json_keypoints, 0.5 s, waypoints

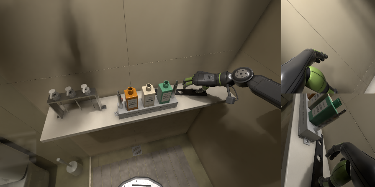R 567 -251 49, 37 15 -92, 24 94 25, 56, tips 15 11 124, 23 82 126, 6 82 125, -10 40 66, -21 39 59. L 421 122 653, 25 -4 -97, -95 17 -25, 96, tips 15 12 123, 21 -106 124, 4 -106 125, -13 -107 122, -28 -104 102. Base. Head 2 49. Camera 101 1 531, 66 2 -75, 4 -100 0
{"right": {"points": [521.9, -268.5, 158.9, 557.5, -286.3, 39.5, 575.9, -215.2, 58.5], "thumb": [14.9, 11.3, 124.5], "index": [23.4, 82.0, 125.7], "middle": [5.9, 82.2, 125.4], "ring": [-10.2, 40.3, 65.8], "little": [-21.1, 39.3, 59.3]}, "left": {"points": [391.5, 127.4, 769.1, 365.7, 131.9, 638.4, 476.3, 112.7, 667.4], "thumb": [15.1, 12.0, 123.1], "index": [21.1, -105.7, 124.2], "middle": [4.0, -106.2, 125.3], "ring": [-12.5, -106.9, 121.6], "little": [-28.1, -104.4, 102.2]}, "base": [0.0, 0.0, 0.000], "head": [0.036, 0.850]}

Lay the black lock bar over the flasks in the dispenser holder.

{"right": {"points": [544.1, -226.5, 169.3, 544.4, -256.1, 46.9, 599.9, -205.3, 58.5], "thumb": [14.7, 11.4, 124.5], "index": [23.4, 82.2, 125.7], "ring": [-10.3, 40.2, 65.8], "little": [-21.4, 39.4, 58.5]}, "left": {"points": [392.4, 127.7, 768.9, 366.6, 132.1, 638.2, 477.2, 113.0, 667.1], "thumb": [15.0, 12.0, 123.1], "index": [21.1, -105.6, 124.2], "ring": [-12.6, -106.9, 121.5]}, "base": [0.0, -0.2, 0.000]}
